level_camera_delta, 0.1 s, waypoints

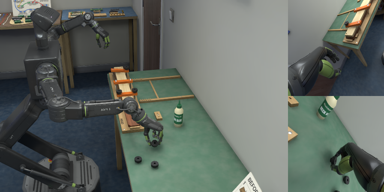R 47 881 1147, 5 97 -22, 98 0 20, 15, tips 16 27 124, 15 67 125, 7 45 62, -11 42 56, -22 42 51. L -295 763 2107, 0 100 0, -92 0 40, 26, tips 15 -26 124, 24 -67 126, 6 -67 126, -10 -40 66, -21 -39 59. Base. Camera 916, 0 48 87, 100 0 0

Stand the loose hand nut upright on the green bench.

R500501496482500497486t501514496i502485496m500499501r500500500l501499501 L500500500500501500501t500500500m500499500r500500500l499500500 B500501500
